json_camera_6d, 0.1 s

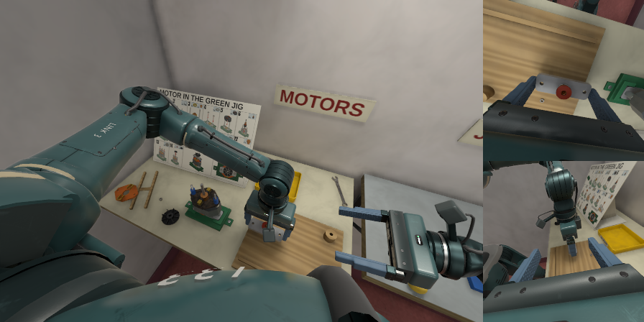R 204 142 368, -87 -5 50, 42 -63 66, 92. L 70 188 520, -1 73 69, -91 -29 30, 99. Base. Head 24 44. Camera 557, 0 -72 -69
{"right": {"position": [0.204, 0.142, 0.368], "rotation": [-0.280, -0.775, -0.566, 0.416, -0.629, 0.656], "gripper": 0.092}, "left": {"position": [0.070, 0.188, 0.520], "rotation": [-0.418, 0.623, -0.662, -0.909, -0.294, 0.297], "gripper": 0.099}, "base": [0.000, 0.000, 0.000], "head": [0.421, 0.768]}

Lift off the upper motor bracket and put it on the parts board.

{"right": {"position": [0.204, 0.142, 0.368], "rotation": [-0.280, -0.775, -0.566, 0.416, -0.630, 0.656], "gripper": 0.092}, "left": {"position": [0.076, 0.205, 0.533], "rotation": [-0.417, 0.624, -0.661, -0.909, -0.292, 0.299], "gripper": 0.089}, "base": [0.000, 0.000, 0.000], "head": [0.420, 0.766]}
